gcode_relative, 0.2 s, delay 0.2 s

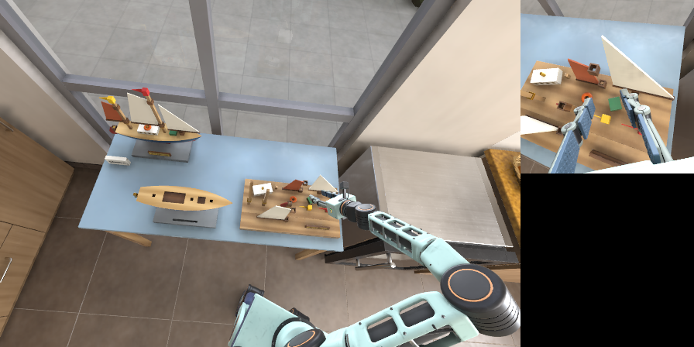R 557 84 128, 36 46 -81, 78 -62 -1, 50. Base. Camera 102 232 1076, 41 12 -91, 45 -89 8

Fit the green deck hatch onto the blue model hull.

G91 G1 X0.5 Y0.8 Z-8.1
